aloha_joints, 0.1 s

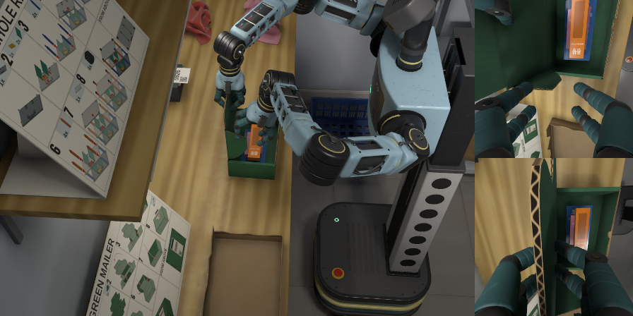R joints 111 12 -107 70 -68 85 57, 537 -34 1005, 3 1 -100, -100 4 -3, 0, tips 19 -7 130, 19 6 131, -19 6 130, -19 -7 130. L joints 122 35 -110 116 92 -73 77, 468 90 1008, 35 -1 -94, -94 4 -35, 52, tips 19 33 131, 19 -35 131, -19 -33 131, -19 33 131. Torso joints 659. Base. Camera 372 1148 2235, 8 -62 -78, -100 -9 -3
[2.126, 0.617, -1.923, 2.025, 1.613, -1.276, 1.337, 0.46, 0.019, 0.033, 0.131, 0.019, -0.035, 0.131, -0.019, -0.033, 0.131, -0.019, 0.033, 0.131, 1.935, 0.213, -1.863, 1.230, -1.189, 1.476, 0.993, 0.00, 0.019, -0.007, 0.130, 0.019, 0.006, 0.131, -0.019, 0.006, 0.130, -0.019, -0.007, 0.130, 0.659, 0.000, 0.000, 0.000]

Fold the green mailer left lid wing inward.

[2.126, 0.615, -1.923, 2.023, 1.615, -1.277, 1.336, 0.46, 0.019, 0.034, 0.131, 0.019, -0.033, 0.131, -0.019, -0.033, 0.132, -0.019, 0.033, 0.131, 1.935, 0.214, -1.863, 1.232, -1.189, 1.476, 0.992, 0.00, 0.019, 0.009, 0.122, 0.019, -0.020, 0.115, -0.019, -0.020, 0.114, -0.019, 0.019, 0.114, 0.659, 0.000, 0.000, 0.000]
